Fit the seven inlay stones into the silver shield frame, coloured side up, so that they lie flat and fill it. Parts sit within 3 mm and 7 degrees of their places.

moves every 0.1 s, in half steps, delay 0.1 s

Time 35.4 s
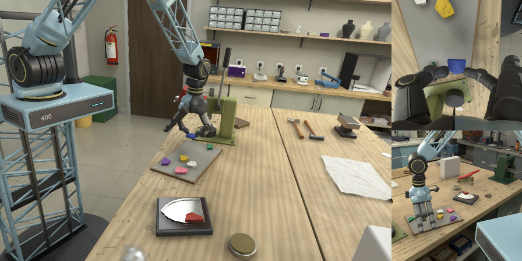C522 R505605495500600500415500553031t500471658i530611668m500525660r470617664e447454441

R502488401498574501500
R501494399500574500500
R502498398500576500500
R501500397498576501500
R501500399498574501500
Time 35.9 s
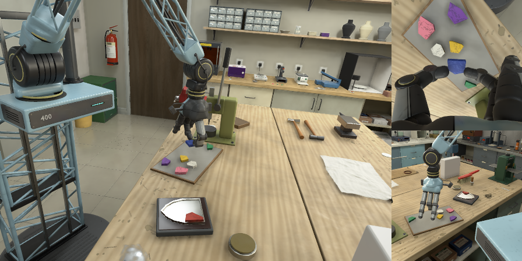C522 R506603470500600501465499594031t500471658i530611668m500525660r470617664e437448437

R502500398497574500500
R502498398497574500500
R501498399497576500500
R501500399500576500500
R499500398500574500500
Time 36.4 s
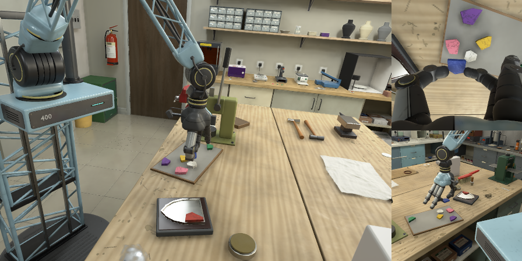C522 R506603445499600500531500595031t500471658i530611668m500525660r470617664e433446434

R501500397499574498500
R501500399497574500500
R501500399497576500500
R501502399498574501500
R502506398500568500500
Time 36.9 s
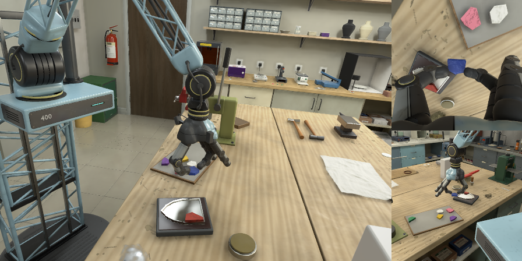C522 R507603419500600500583500555031t500471658i530611668m500525660r470617663e432447431

R500512402499560498500
R498522418499548498500
R499528440497534500500
R501528465497520500500
R500524484500512500500
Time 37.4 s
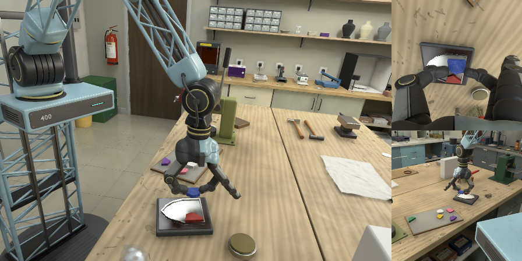C522 R507607399499600500599501515031t500471658i530611668m500525660r470617663e434452425

R499516496
hold
R501502502
hold
hold
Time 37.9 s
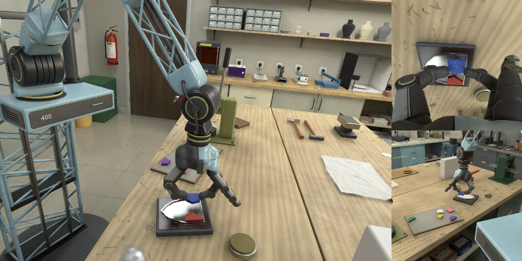C522 R507610398500600500599500511031t500471658i530611668m500525660r470617663e436454423

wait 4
R500504500500498500500
R500508500500494500500
R502512499
R500514500
R500512500
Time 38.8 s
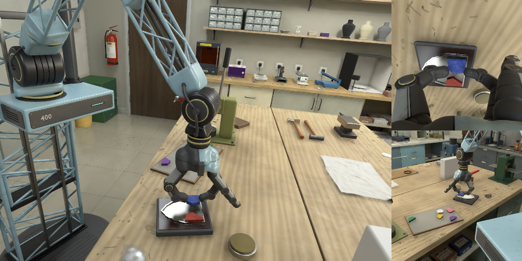C522 R507612398500600500599500514031t500471658i530611668m500525660r470617663e437455423

R501510502
R501506502
R501506502
hold
R501502502i500504497r500499500
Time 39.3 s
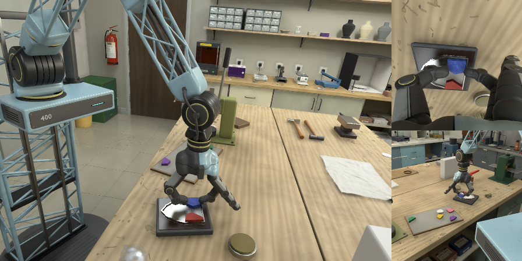C522 R507614398500600500599500514031t500471658i530611668m500525660r470617663e438457422

Rt500501500i500502499m500499500r500499500
Rt500499500i500501500m500501500r500501499
Rr500499501
Rt500498500m500502500r500498502
Ri500505496m500503500r500504497
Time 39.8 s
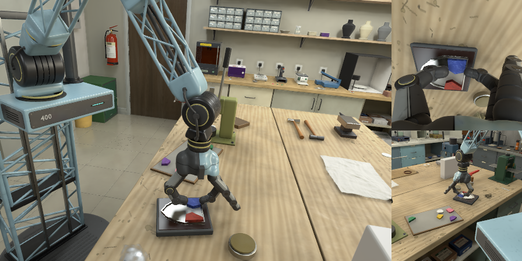C522 R508615398500600500599500514032t500471658i530612668m500526660r470616664e439457422

Ri500507494m500502500r500507494
Ri500510492r500507494
Rr500505496
Ri500509493
Rr500501499
